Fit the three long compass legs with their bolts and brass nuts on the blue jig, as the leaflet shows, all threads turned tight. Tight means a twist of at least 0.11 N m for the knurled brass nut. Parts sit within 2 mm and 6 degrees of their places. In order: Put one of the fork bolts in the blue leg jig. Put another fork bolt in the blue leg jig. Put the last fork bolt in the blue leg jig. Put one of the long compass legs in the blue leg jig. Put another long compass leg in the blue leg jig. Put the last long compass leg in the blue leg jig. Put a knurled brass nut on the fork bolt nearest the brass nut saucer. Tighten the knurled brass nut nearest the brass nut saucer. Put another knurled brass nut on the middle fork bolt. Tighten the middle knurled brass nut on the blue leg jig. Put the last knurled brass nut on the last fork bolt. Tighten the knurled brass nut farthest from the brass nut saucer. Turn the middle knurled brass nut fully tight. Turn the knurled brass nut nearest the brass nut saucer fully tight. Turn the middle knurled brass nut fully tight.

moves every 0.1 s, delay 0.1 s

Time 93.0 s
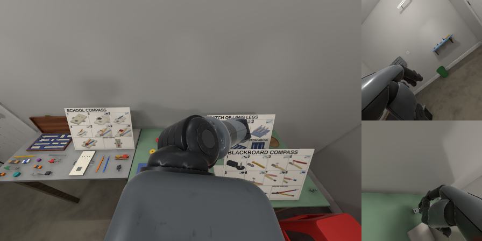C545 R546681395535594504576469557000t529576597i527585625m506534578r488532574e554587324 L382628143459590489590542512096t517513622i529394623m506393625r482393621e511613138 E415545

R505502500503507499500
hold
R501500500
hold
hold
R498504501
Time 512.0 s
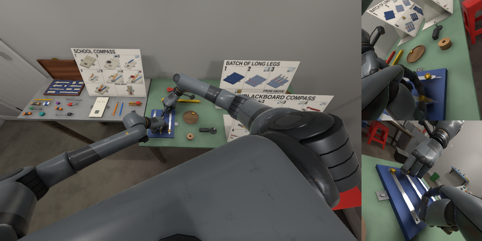C561 R483666359488599493416486448000t535577594i530610620m506540565r487538559e562594316 L473665325499600500413500451002t518468607i525442609m506456566r487459558e396582254 E476561

L501500500499534500500t500494498m500499498r500499499
Ri500497501 L501500500499534500500
L502500500499534499500r500499499
L502500500499534499500
Ri500497502 L502500499499534500500
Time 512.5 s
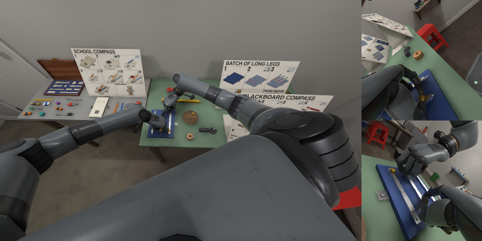C561 R483667359488599493416486448000t535577594i529610620m506540565r487538559e561594316 L473665324500600501401500512002t517467607i525442609m506455564r486458557e404578267 E476561

L502500499499534500500
L502500499499534500500
Ri500498501 L502500499499534500500
L502500499500535501500
L501500499500535501500e530495518
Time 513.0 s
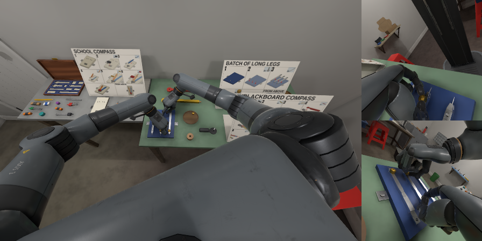C561 R483666359487599492416485448000t535577594i529610621m506540565r487538559e561594316 L474665324501600500426500568002t517467607i525442609m506455564r486457557e419578276 E476561

Ri500499500 L501500499499534500500
L501500499499534500500
L501500498500534501500
Ri500498501 L501500498500534501500t501494498i500507496
L500500498500534501500e521495508
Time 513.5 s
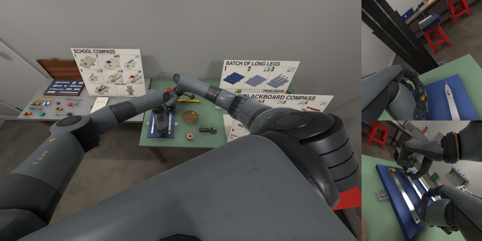C561 R483666359487599492416485448000t535577594i530610620m506540565r487538559e562594316 L474665323500600500481500598002t517467607i525442609m506455564r486457557e432577282 E476561

L500500498500534500500
L500500499500535500500
Ri500498500 L499501499500533501500
L500500499500528501500
Ri500498500 L500500499500521500500e503494503
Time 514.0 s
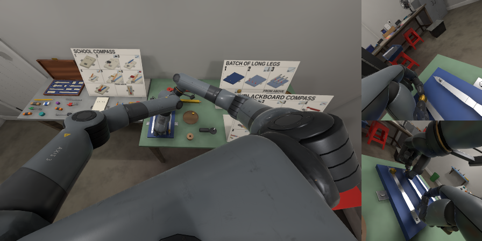C561 R483666359487599493416485448000t535577594i530610620m506540565r487538559e561594316 L473665322500600500541500591002t517467607i525442609m506455564r486457557e438574285 E476561

L500501499500511500500
Ri500497501
Ri500496501 L501500500500501500500
Ri500496502
Ri500496502
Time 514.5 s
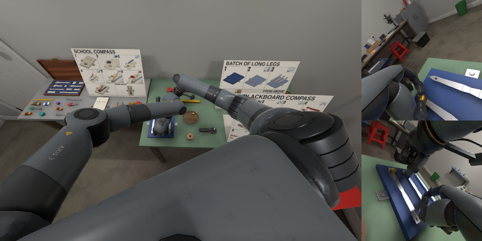C561 R483667359488599493416485448000t535577594i529609620m506540565r487538559e561594316 L473666322500600500554500584002t517467607i525442609m506455564r486457557e439573285 E476561

Ri500496502 Lt500495498i499506497
Ri500498501 Lt500498499i500502499
Ri500498501 Lt500501500i500499500
Ri500498501 Lt500502500
Ri500498501 Lt500502500i500498500
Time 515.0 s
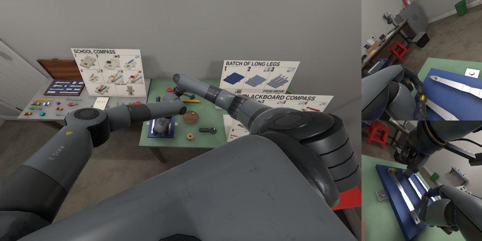C561 R483667359487599492416485448000t535577594i529610621m506540565r487538559e561594316 L473666322500600500554500584003t517468607i525441609m506455564r486457557e439573285 E476561

Lt500503500i500497500
Li500497500
Lt500501500i500497500m500500501r500500501
L500500500500498500500m500501505r500501505
L500499500500487500500m500500506r500503506
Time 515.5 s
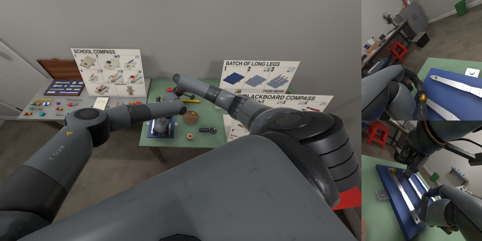C561 R483667359487599492416485448000t535577594i530610621m506540565r487538559e561594316 L473666322500600500554500584008t517471607i525437609m506455564r486458557e439574285 E476561

L500498501500474500500m500500506r500502507
L500499502500461500500m500500506r500501505
L501500502500451500500m500501505e483505495
L500500503500447500500r500500502
L500499503500446500500
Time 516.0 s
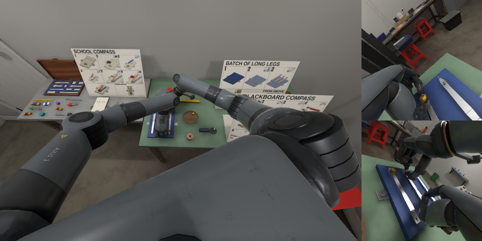C561 R483666359487599492416485448000t535577594i530610621m506540565r487538559e561594316 L474665323500600500491500600008t517471607i525437609m506456574r487460566e431576283 E476561

L499499502500445499500e457505482
L498500502500445499500
Ri500497500 L498500502501446499500e453502473
L498500502501446500500
L497500501501446500500
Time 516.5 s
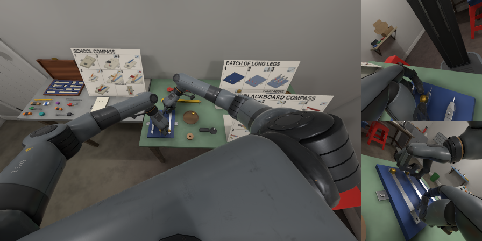C561 R483666359487599492416485448000t535577594i530610621m506540565r487538559e562594316 L474665324499600500416499554008t517471607i525437609m506456574r487460567e413578273 E476561

Ri500498501 L497500501501448499500
Ri500498501 L498500500501452499500e473504468
L499501499501456499500e482515464
Ri500496502 L501500498501458499500
L501500498502458500500e503540453
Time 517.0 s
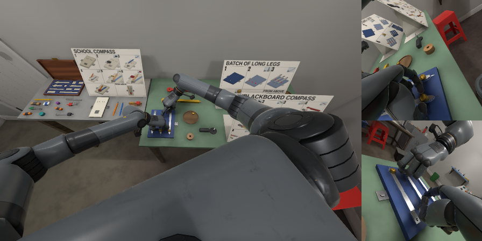C561 R483667359488599492416485448000t535577594i530610620m506540565r487538559e561594315 L472665325499600499409499458008t517471607i525437609m506456574r487460567e396583252 E476561

L500501499502457500500
Ri500497501 L499501499502461500500
Ri500498501 L499500499502467501500
Ri500498501 L500500500501479501500
Ri500498501
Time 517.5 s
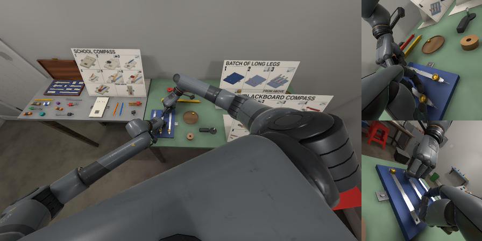C561 R483666359487599493416485448000t535577594i529610621m506540565r487538559e561594316 L472665324501600499457500410008t517471607i525437609m506456574r487460567e406602233 E476561

Ri500498501
hold
Lt500499500i500502500
Lt500496500i499505500
Ri500498500
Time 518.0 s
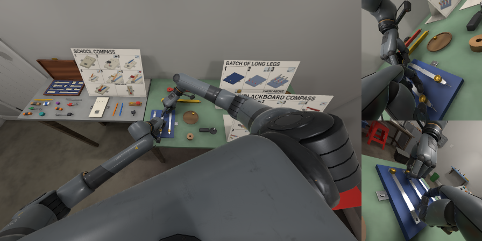C561 R483666359487599492416485448000t535577594i530610621m506540565r487538559e561594316 L472665325500600500460500408008t517471607i525437609m506456574r487460567e406603232 E476561

Ri500498500 Li499505500
Lt500502500i499505500
Ri500498501 L500501500500499500500t501501500i500501499
Lt501497499i500502498m500500499r500500498
L499500500500500500500t501495498i500502497m500500497r500500497
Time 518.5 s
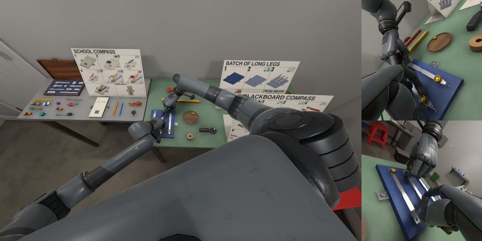C561 R483667359487599493416485448000t535577594i530610620m506540565r487538559e561594316 L472665324500600500460500408004t517470607i525443609m506456574r487460567e407603232 E476561

L499500500t501497499i500501499
L500500500500506500500t501497499i500503499m500500497r500500497
L501500500500514500500m500500497r500500497
L501501501500523500500t500497499m500500497r500500497
L501501501500530500500
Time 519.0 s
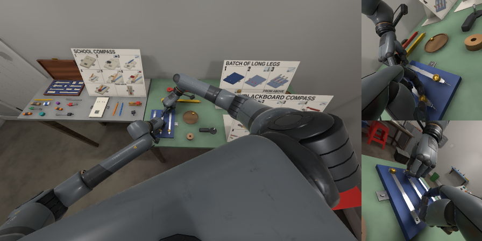C561 R483667359487599493416485448000t535577594i530610621m506540565r487538559e561594316 L472665324500600500448500415003t518468607i525442609m506456570r487460562e402598237 E476561

L501500501499533499500i500504499m500500497r500499498
L501500501499534499500t500496499
L501500501499533500500t501495499i500505498m500500497r500499498
L501500500499533500500t501494498i500505497m500499498r500499498
L501500500499534500500i500506497m500499498
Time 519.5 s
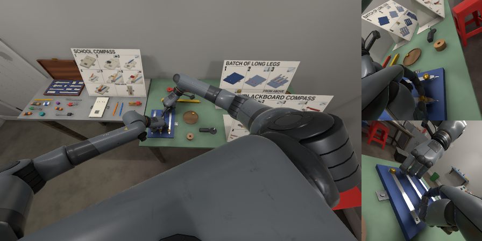C561 R483667359487599493416485448000t535577594i530610621m506540565r487538559e561594316 L473665324499600500408499460002t517468607i525443609m506456566r487459559e397579257 E476561

L501500500499534500500r500499498
L502500500499534499500
L502500499499534499500m500500499r500499499
Ri500497501 L502500499499535500500
Ri500497501 L502500499499535500500
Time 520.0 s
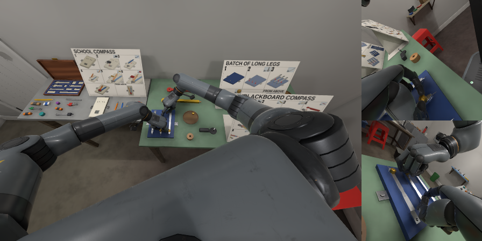C561 R483667359488599493416485448000t535577594i530610621m506540565r487538559e561594316 L473665324500600501402500521002t517468607i525443609m506455564r486457556e406577269 E476561

L501500499499534500500
Ri500498501 L501500499499534500500
L501500499500534500500
L501501499500534500500e530496518
L501501499500534501500t500493498i499508496
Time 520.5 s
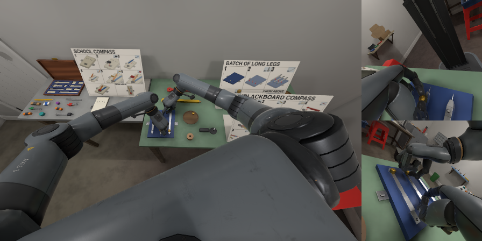C561 R483667359487599493416485448000t535577594i530610621m506540565r487538559e561594316 L474665323501600501434500575002t517468607i525443609m506455563r486457556e421577278 E476561

L501500499500534501500
L501501499500534501500
L501501499500534501500
L500501499500534501500
L500501499500534501500e519495507
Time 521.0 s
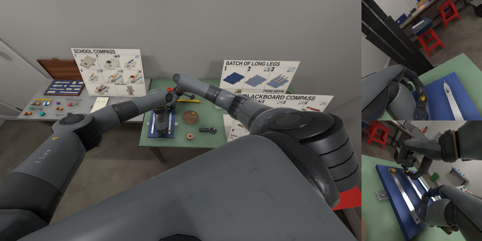C561 R483666359487599493416485448000t535577594i530610621m506540565r487538559e561594316 L474665323501600500491500600002t517467607i525443609m506455563r486457556e434576283 E476561

L500501499500534501500
L500501499500533500500
L500501499500529500500
L500501499500523501500
L501501499500514501500
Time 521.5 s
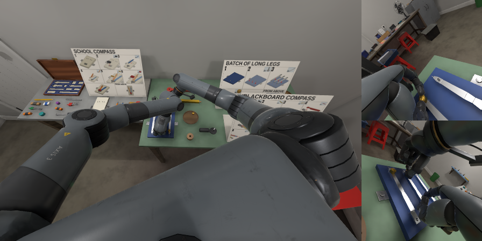C561 R483666359487599493416485448000t535577594i530610621m506540565r487538559e561594316 L473665322501600500543500590002t516467607i525443609m506455563r486457556e438574285 E476561

L501501500
hold
hold
Lt501495498i499507496
Lt501498499i500503498
Lt500501500i500499500
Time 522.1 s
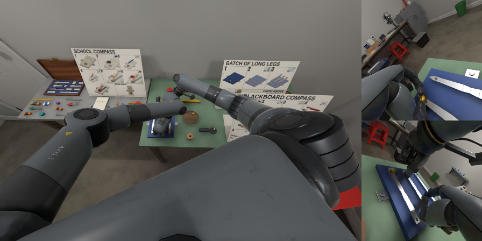C561 R483666359487599493416485448000t535577594i530610621m506540565r487538559e561594316 L473665322500600500554500584002t517468607i525443609m506455563r486457556e438573285 E476561

Lt500501500
Lt499502500i500498500
Ri500497500 Lt500502500i500498500
Ri500497500 Lt500504500i501496500
Lt500502500
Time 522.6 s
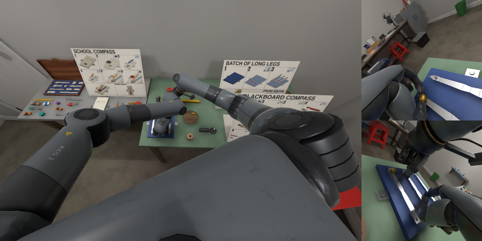C561 R483666359487599492416485448000t535577594i530610621m506540565r487538559e561594316 L473665322500600500554500584006t516470607i525440609m506455563r486457556e438574285 E476561

Ri500496501 Li500496500m500501503r500501502
Lm500500506r500502506
L500500500500499500500t501499500m500500506r500503507
Ri500496502 L500499500500490500500i500500499m500500506r500502506
L501498501500478500500m500500505r500500504e497500499
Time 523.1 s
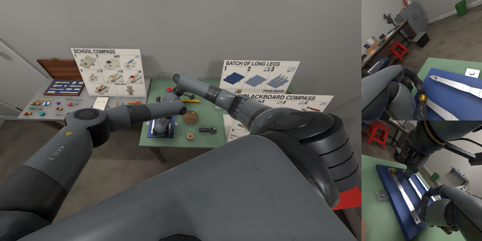C561 R483667359488599493416485448000t535577594i529609620m506540565r487538559e561594316 L473665322500600500552500586009t517471607i526435609m506456569r487460563e438574285 E476561

Ri500496502 L501498502500463500500m500500504r500500503
Ri500497502 L501499502500452500500
L500501502500447499500r500500501e475505492
Ri500498501 L499500503500446499500m500500501
L499500503500445500500
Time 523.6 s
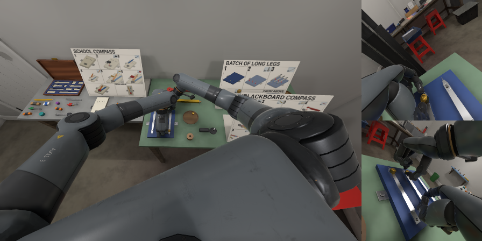C561 R483666359487599492416485448000t535577594i529610621m506540565r487538559e561594315 L474665323500600501476499597009t517471607i526436609m506456574r487460566e428576282 E476561

Ri500498501 L499500502500445500500e454504478
L498500502500446499500
L498499502501446499500e453500470
Ri500498500 L497500502501446499500
Ri500499500 L497500501501447499500
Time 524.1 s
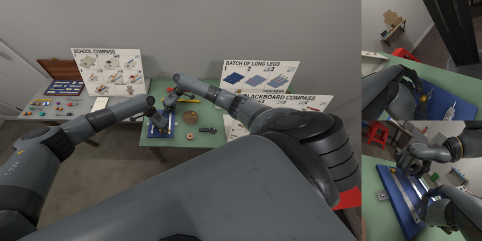C561 R483666359487599492416485448000t535577594i530610621m506540565r487538559e562594316 L473665324499600500405499531008t517471607i526436609m506456575r487460566e405577268 E476561

Ri500498500 L498501500501451499500
Ri500498501 L499500499501456499500e479511466
Ri500498501 L500500498501459499500
Ri500498501 L500500498501460500500e498537455
L500500498501459500500
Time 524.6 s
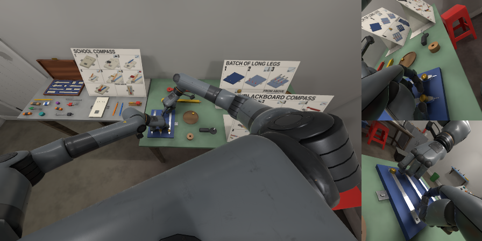C561 R483666359487599492416485448000t535577594i530610621m506540565r487538559e561594316 L472665325499600499411499454008t517471607i526436609m506456575r487460566e396581254 E476561

Ri500498501 L499501499502460500500
Ri500498501 L499501499502464501500
L499501499501474501500
L499501500501487501500
hold
